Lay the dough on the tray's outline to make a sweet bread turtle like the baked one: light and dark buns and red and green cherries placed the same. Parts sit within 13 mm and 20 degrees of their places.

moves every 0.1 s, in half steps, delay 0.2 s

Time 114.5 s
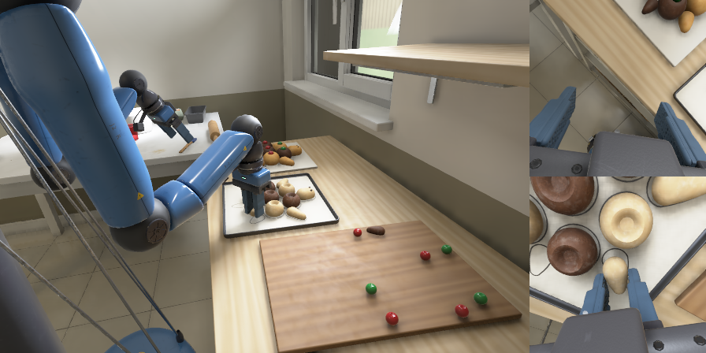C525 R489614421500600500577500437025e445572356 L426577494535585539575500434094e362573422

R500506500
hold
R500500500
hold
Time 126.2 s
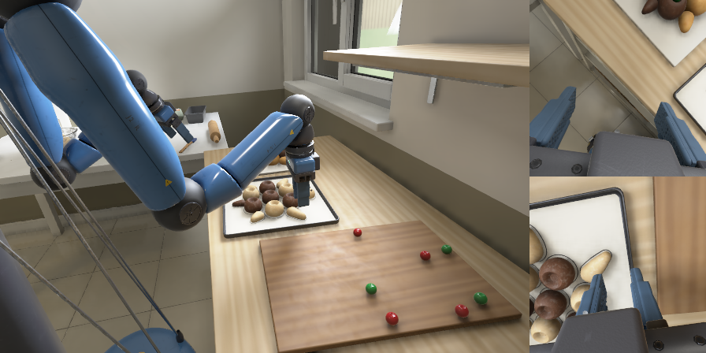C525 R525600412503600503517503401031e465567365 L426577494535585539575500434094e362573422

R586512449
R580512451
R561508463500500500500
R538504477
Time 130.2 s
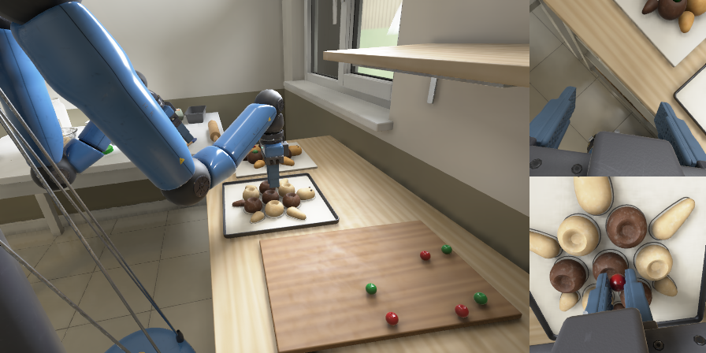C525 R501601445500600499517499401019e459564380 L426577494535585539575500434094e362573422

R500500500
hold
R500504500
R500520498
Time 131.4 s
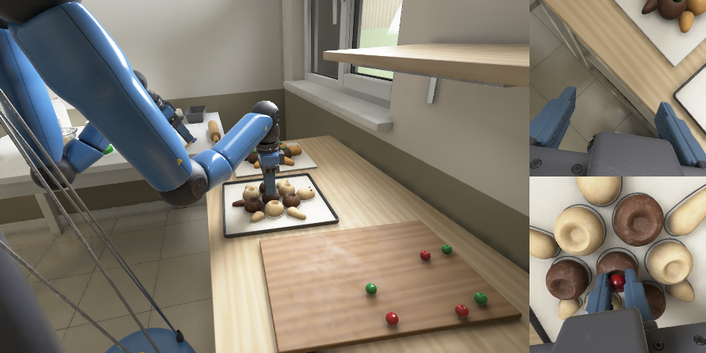C525 R500608446500600500516500401020e458564379 L426577494535585539575500434094e362573422

hold
hold
R500482500
R502466498500500500506
R513460487
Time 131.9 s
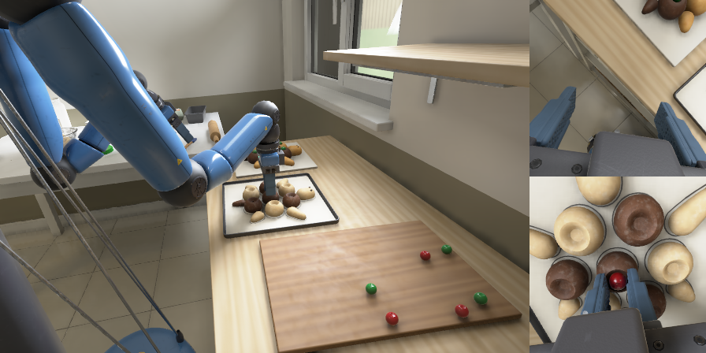C525 R500608446500600500516500401024e458564379 L426577494535585539575500434094e362573422

R530462473
R550478456502500500500
R565494442
R573500434
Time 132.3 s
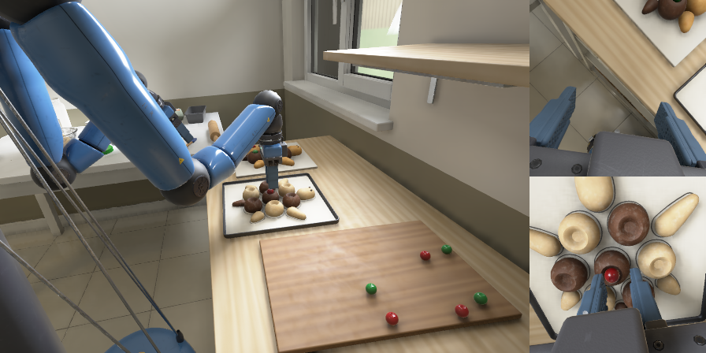C525 R503600443500600500516500401030e460564379 L426577494535585539575500434094e362573422

R575500434
R577500433
R577498433498500500500
R575498434
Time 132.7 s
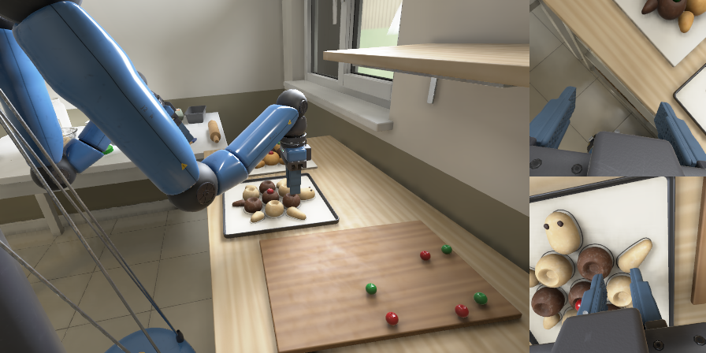C525 R519600429500600501516501401030e465564374 L426577494535585539575500434094e362573422

R575500434
R575500434
R575500434
R577500433
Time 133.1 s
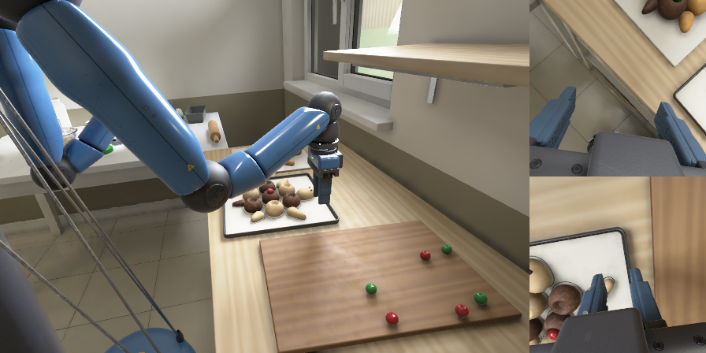C525 R538600412499600501516501401030e475562369 L426577494535585539575500434094e362573422

R575500434
R575498434
R575500434
R575504434
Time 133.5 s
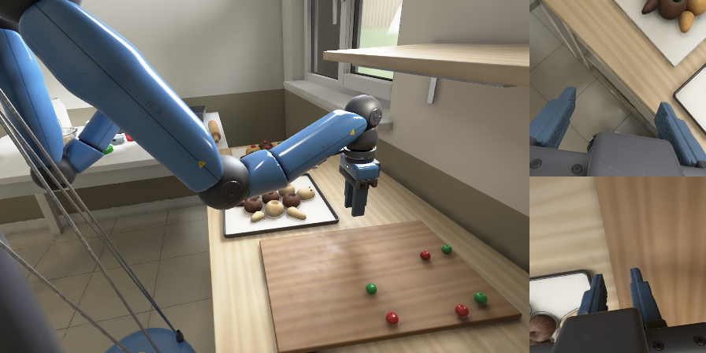C525 R554600398499600501516501401030e485558366 L426577494535585539575500434094e362573422

R575508434
R573510436
R569512440
R552510453
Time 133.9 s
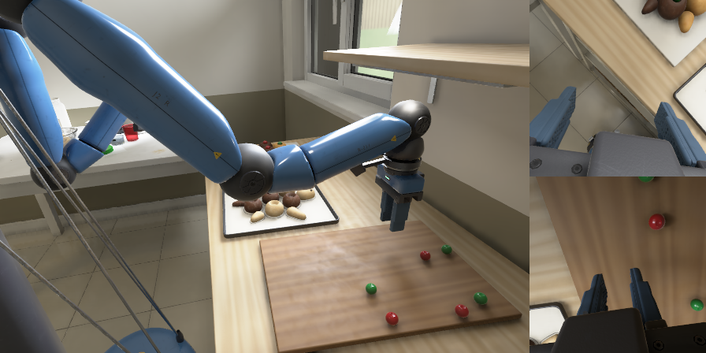C525 R569601385499600501516501401030e494552362 L426577494535585539575500434094e362573422

R534504471
R515502487
hold
hold
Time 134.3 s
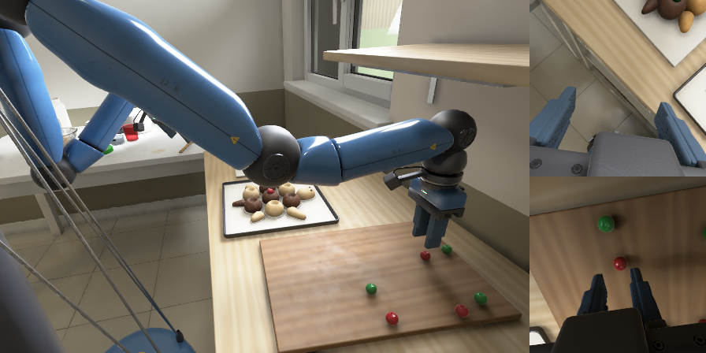C525 R581603374499600501516501401030e503545359 L426577494535585539575500434094e362573422

hold
hold
hold
R500518500500500500497
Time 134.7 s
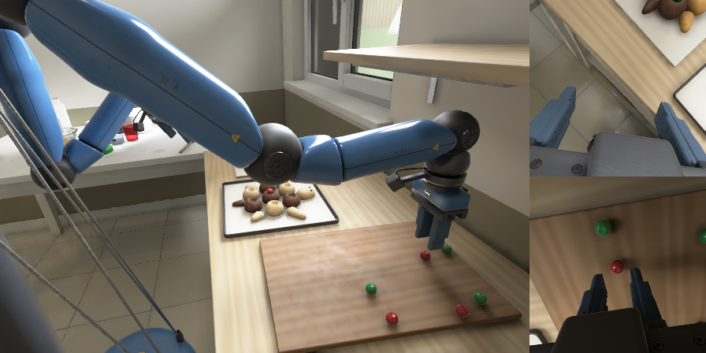C525 R582603374500600500516500401030e503545359 L426577494535585539575500434094e362573422

R500538500500500500496
R500542500
R500536500
R500524500
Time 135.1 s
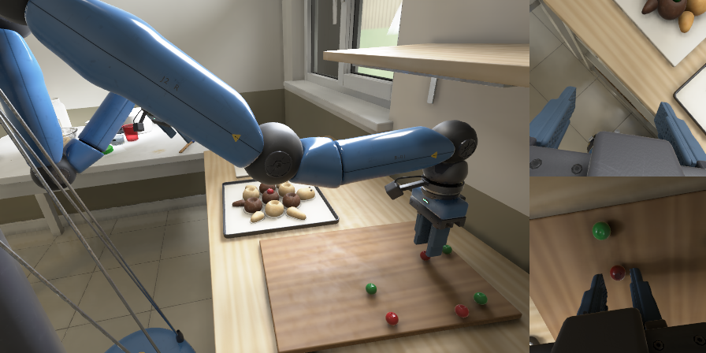C525 R582609374500600500516500401030e503544359 L426577494535585539575500434094e362573422

R500512500500500498497
hold
R498502500500500500497
hold
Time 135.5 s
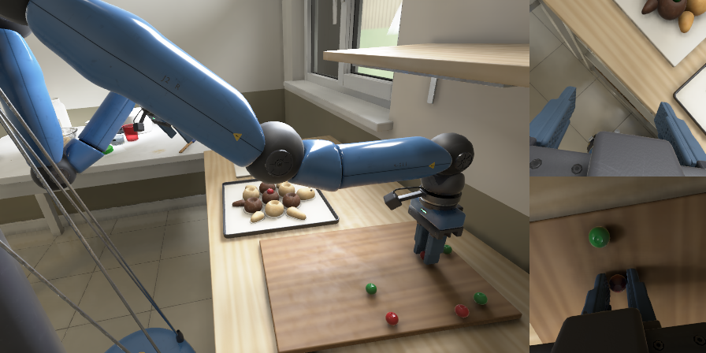C525 R582613374500600500516500401023e504544359 L426577494535585539575500434094e362573422

R500500500500500500497
hold
hold
R498484500
R498466500
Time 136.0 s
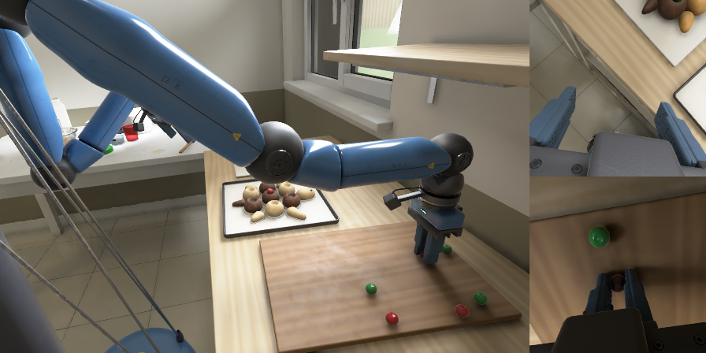C525 R582613374500600500516500401019e504544359 L426577494535585539575500434094e362573422

R498448502
R493438509
R476446526
R456464546
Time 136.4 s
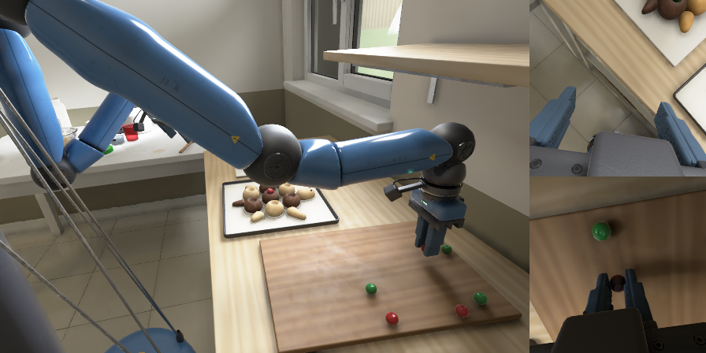C525 R581607374500600500516500401019e503545359 L426577494535585539575500434094e362573422

R439482563
R428496574
R424500579
R424500579
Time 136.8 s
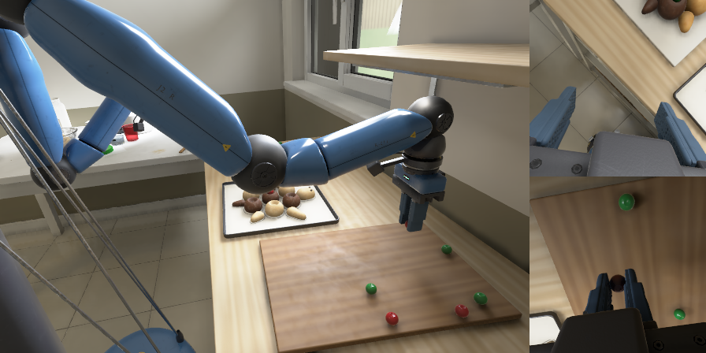C525 R573598383501600500516500401019e496551362 L426577494535585539575500434094e362573422

R424500579
R424502579
R426500578
R426500580
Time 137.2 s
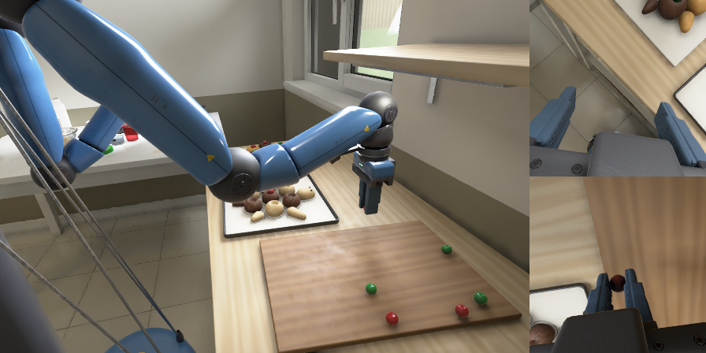C525 R556598401501600500516500401019e485557368 L426577494535585539575500434094e362573422

R424500579
R424500579
R426500578
R426500578
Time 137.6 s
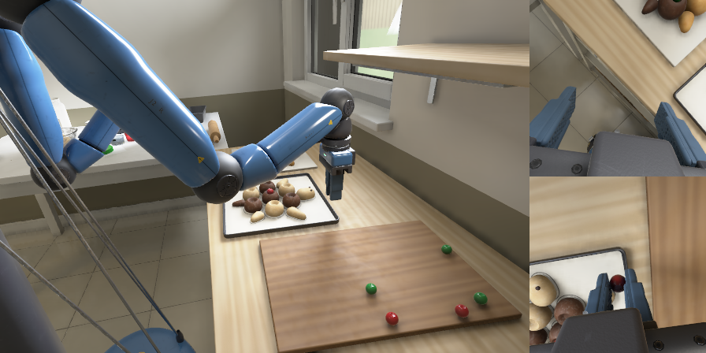C525 R539598419501600500516500401019e476560374 L426577494535585539575500434094e362573422

R424500579
R424500579
R426504578
R426508578
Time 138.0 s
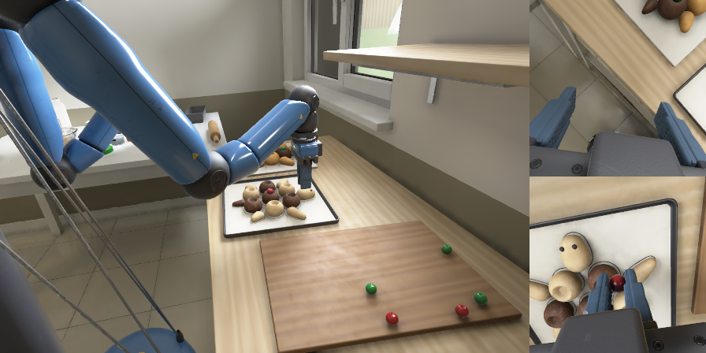C525 R522598436501600500516500401019e469561380 L426577494535585539575500434094e362573422

R426510576
R432512572
R450510554
R467506535
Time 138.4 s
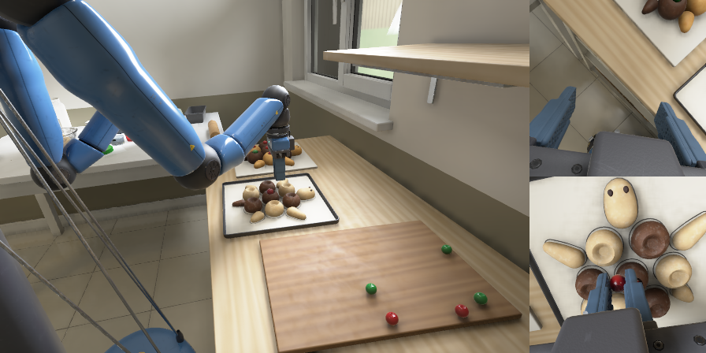C525 R506600453501600500516500401019e464559388 L426577494535585539575500434094e362573422

R485502515
R496500504
hold
hold
